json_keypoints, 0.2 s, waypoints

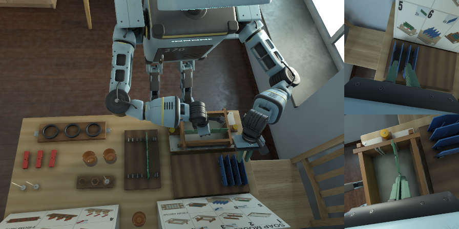R 458 59 874, 3 41 -91, 100 -9 0, 2. L 634 157 943, 43 -3 -90, -9 -100 -1, 22. Base. Camera 861 -299 1914, -43 18 -88, 18 98 11
{"right": {"points": [454.3, 9.4, 983.8, 447.2, 59.5, 874.4, 469.6, 57.5, 874.3]}, "left": {"points": [582.8, 160.6, 1051.5, 632.0, 136.3, 942.7, 635.8, 177.8, 943.2]}, "base": [0.0, 0.0, 0.000]}

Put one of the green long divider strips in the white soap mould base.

{"right": {"points": [454.2, 9.5, 977.6, 448.3, 59.4, 868.1, 468.4, 57.6, 868.1]}, "left": {"points": [583.1, 160.7, 1051.3, 632.2, 136.5, 942.5, 636.0, 177.9, 942.9]}, "base": [0.0, -0.1, 0.000]}
